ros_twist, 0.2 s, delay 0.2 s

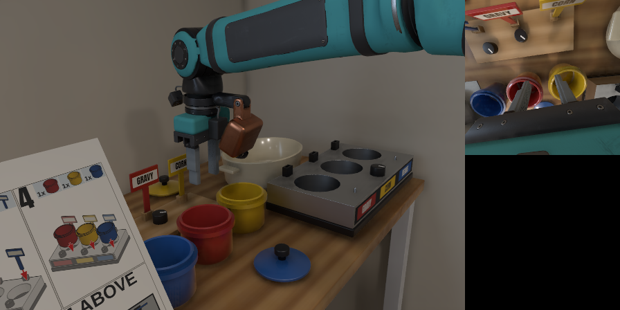R 565 -330 128, 5 -2 -100, -31 -95 1, 48. Camera 323 288 380, 27 -91 -31, -96 -27 -4

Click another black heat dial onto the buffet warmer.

twist: {linear: {x: 0.172, y: 0.137, z: -0.050}, angular: {x: -0.02, y: -0.01, z: 0.21}}
gripper: {position: 0.048}
